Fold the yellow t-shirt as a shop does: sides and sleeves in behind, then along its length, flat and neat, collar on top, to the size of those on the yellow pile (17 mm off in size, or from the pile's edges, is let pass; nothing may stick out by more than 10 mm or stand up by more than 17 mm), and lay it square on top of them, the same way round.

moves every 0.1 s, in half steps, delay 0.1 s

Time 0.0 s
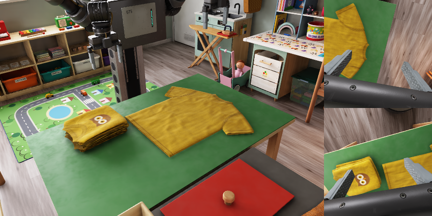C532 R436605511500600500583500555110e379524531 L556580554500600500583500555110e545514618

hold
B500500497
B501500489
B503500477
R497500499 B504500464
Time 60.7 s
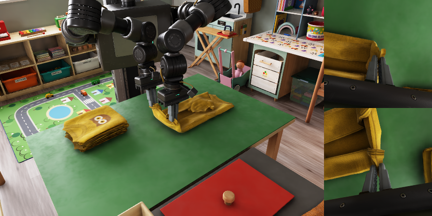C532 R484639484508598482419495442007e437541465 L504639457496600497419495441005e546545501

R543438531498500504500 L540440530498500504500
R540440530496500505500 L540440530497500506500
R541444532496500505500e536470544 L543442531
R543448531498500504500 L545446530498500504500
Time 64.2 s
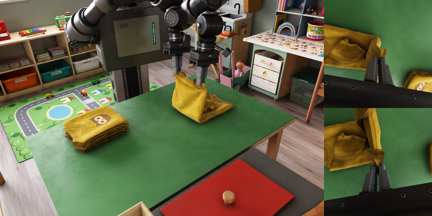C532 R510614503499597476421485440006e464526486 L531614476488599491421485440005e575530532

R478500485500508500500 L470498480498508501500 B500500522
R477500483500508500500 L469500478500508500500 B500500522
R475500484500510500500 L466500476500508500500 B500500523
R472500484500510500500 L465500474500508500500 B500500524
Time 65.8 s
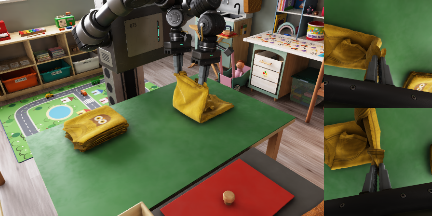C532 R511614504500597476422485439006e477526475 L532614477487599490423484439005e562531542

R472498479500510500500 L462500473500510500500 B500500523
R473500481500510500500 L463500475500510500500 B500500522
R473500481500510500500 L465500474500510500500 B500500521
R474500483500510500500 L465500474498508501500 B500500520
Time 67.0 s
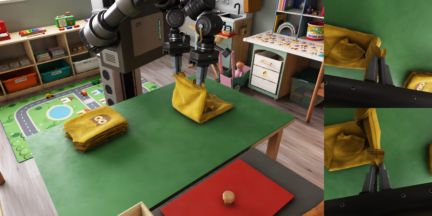C532 R509614502499597476421484441006e485525468 L530614475487599491421484440005e548533545

R489500493 L482500489498504501500 B500500506
R490500494500504500500 L488498491 B500500504
R492498493 L491498492500502500500 B500500503
R493500495500502500500 L492500493
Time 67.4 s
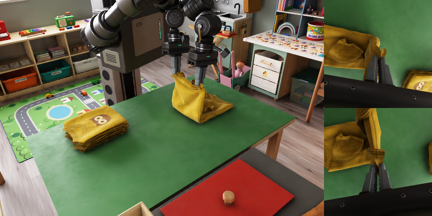C532 R509614502499597476420484442006e485525467 L529614474487599490421484441005e546534545

R495500496 L493500495500502500500
R497500499 L495500499500502500500
R497500499500502500500 L497500499
hold
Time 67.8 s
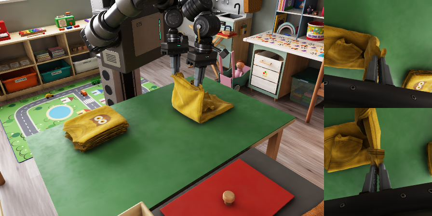C532 R508614501499597476420484442006e485525466 L528614473487599491420484442005e544534544

hold
hold
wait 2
R502502503498500501500 L502500503498500501500
R507504508e506488519 L507502508
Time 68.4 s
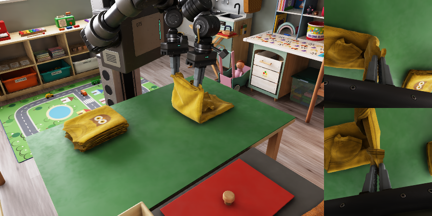C532 R507614501499597476419485443006e485525466 L527614473487599491420484442005e544534544

R513506511498498504500e511484528 L513504511
R518506515e512486530 L518508515499500503500
R522512518e515488535 L521512516498500504500
R524520518498500501500e519486542 L526518517
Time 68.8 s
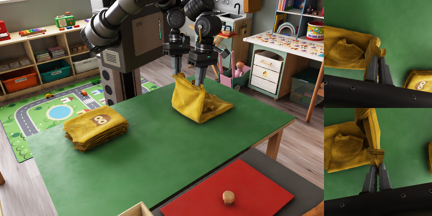C532 R510615503497597475420482442006e487523471 L529615475486599490420483443005e548534546

R531526522497500502500e527490551 L530526520497500502500
R533532525498500504500e534498555 L533532525498500504500
R535536526498500504500e538510547 L535538526498500504500
R535538526e542524541 L535540526498500504500
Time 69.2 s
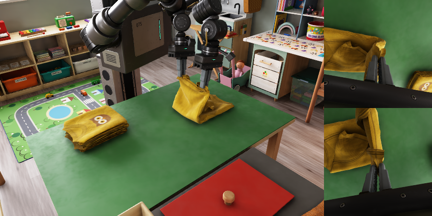C532 R515620507495596473420480443006e492521480 L535620479484598488420480443005e556537549

R534544524498500504500 L535544526498500504500
R535544526 L535544526498500504500
R535546526498500504500 L535544526498500504500
R535546526 L535546526498500504500
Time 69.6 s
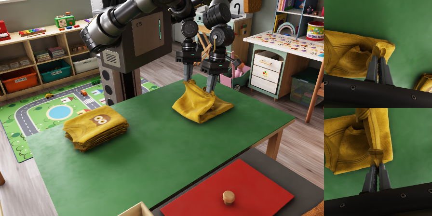C532 R522628512493596472421477443006e500527488 L542628484482597487421478443005e566541554

R535548526498500504500 L535548526498500504500
R535546526 L535548526498500504500
R534548527497500502500 L534546524
R533546525497500502500 L535546526498498504500
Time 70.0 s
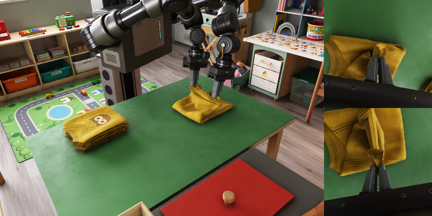C532 R529638517490595470422474444006e508536496 L549638489479597485421475444005e574548558

R532544523 L532544523
R527538519499500503500e524550521 L528540521497500502500
R523534517e522558510 L523534517
R520528514498500501500e520560502 L520528514499500503500
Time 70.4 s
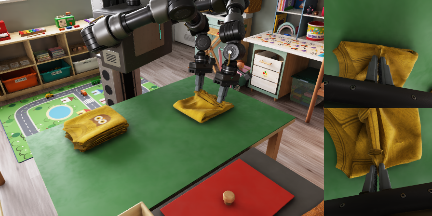C532 R536646521489594469422472444006e514545503 L555646494478596484422472444005e580554563

R516522512e517558502 L515520510499500503500
R512516509498500501500e513556495 L512516509
R506510506 L506510506
hold
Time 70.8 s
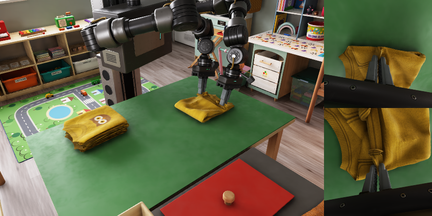C532 R539651524488594468422471444006e517556503 L559651496476596483422471444005e582557565

R500500500
hold
hold
L498500497
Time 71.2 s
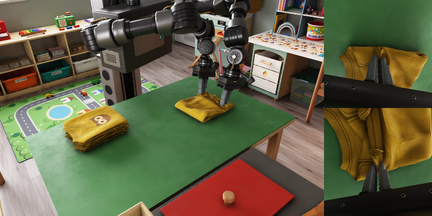C532 R539652524488594468422471444006e518558503 L559651496476596483422471444005e583557565

L494500497
L491500496
R500500500500500500508 L490500494500500500510
R499498498 L490498494500500500509
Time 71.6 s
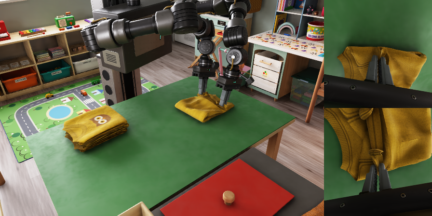C532 R539652524488594468422471444006e518558503 L558652496476596483422471444005e582557564

R496496498500500500517e497488499 L489496493500500500519
R493494495e496480500 L489494493
R490494494500500500510e495476499 L489494493498500501518
R489492493e495478499 L492492493
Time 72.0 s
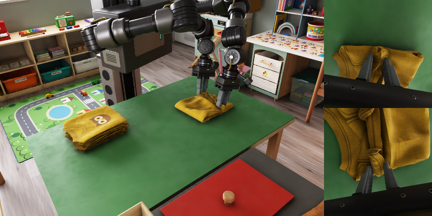C532 R539651523488594468422471444030e517556503 L556651494476596483422471444031e581557563

R490492494500500500510e494478497 L492492493500500500510
R492492493e494478497 L492492493
R492492493e494480497 L490492494
R493494495e495486496 L493494495
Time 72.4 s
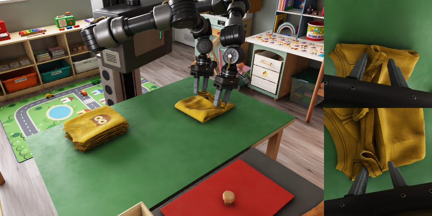C532 R536649522488594467422471444043e516551502 L554649493476596483422471444044e580556562

Re497494499
hold
hold
hold
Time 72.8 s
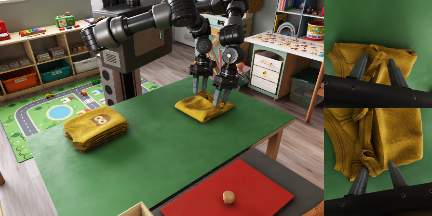C532 R536649522488594468422471444043e516550502 L554649493476596483422471445044e580556562

R502500499502500499500
R502504496505500493500 L500504500504500495500
R502508496509500488500e491490473 L500508500509498488500
R501510497510500485500 L497508499512498484500
R499508498510500485500 L497506499512500484500
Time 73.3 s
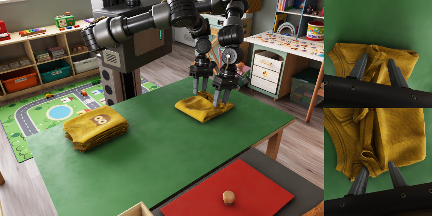C532 R536650521492595470421476444043e515550499 L554650493480597486421475443044e578555560

R499508503512500484500 L500506500510500485500
R501506502511500487500 L502506499510500485500
R500504500511500487500 L500506500510500485500
R500504500509500488500 L500502500509500488500
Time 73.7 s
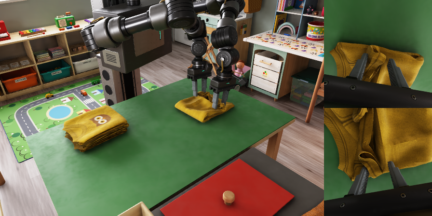C532 R537651521502598478419489442043e512549491 L554651493491599494419489442044e569553552

R502502503509500488500 L504502502509500488500
R507500508509500488500 L508502507507500489500
R515498510507500489500 L514502513507500489500
R519500512507500489500 L521502516507500489500
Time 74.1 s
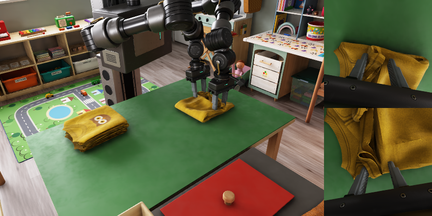C532 R537652522510598484419498442043e511550487 L554652493498600499419498441044e565553549

R521500516507500492500 L523502517507500492500
R520500514505500493500 L523502517505500493500
R520500514503500494500 L523500517505500493500
R520502514504500495500 L522500518e509506504
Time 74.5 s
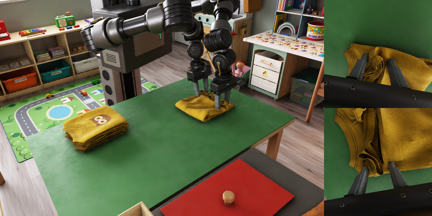C532 R541652524516598488419506442043e511551486 L559652496504600503419505441044e564552548

R520500514504500495500 L522500518504500495500
R520500514 L524502518502500496500
R521500516502500496500 L527502519502500496500
R522500518502500496500 L526500517502500496500
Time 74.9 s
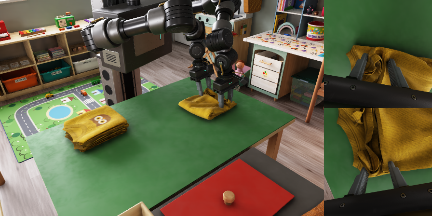C532 R545652528519598490419510442043e512552487 L564652500508599506419510442044e567552550

R523500517502500496500 L524500518
R520500514 L522500518502500496500
R519500512501500497500 L522500518
R517500513 L520500514
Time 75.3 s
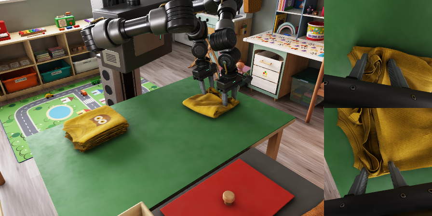C532 R549652530521597492419512442043e513553489 L568652503510599507420512442044e568552552

R516500512501500497500 L518500511502500499500
R512498509 L514498508
R508494507502500499500 L511494507
R507488505 L508488507
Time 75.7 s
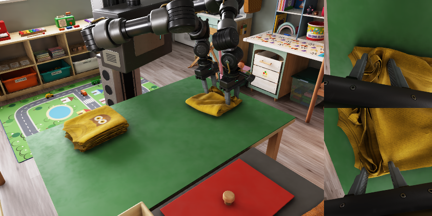C532 R552652533522597492419513442043e514554491 L571652505511599508420513442044e570551553

R507478505 L506478506
R507470505 L505470504
R505464504 L505464504
R502464503e491468505 L502464503
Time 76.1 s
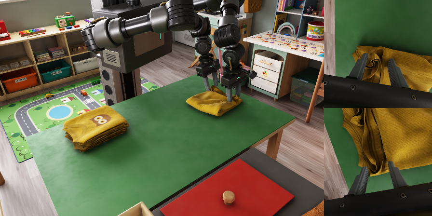C532 R554648534522597492419514443043e513551492 L573648506511599508420513442044e571549555

R501476502 L501474502
R500490500
hold
hold
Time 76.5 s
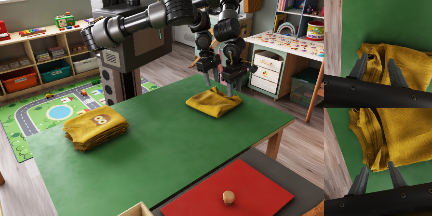C532 R554643534522597492419514443043e512547492 L573643507511599508420514442044e571545556

hold
R497498495498498501486 L498498497498500501486
R495496491 L493496492498498501500
R491496484497496502500 L490496487498496504500
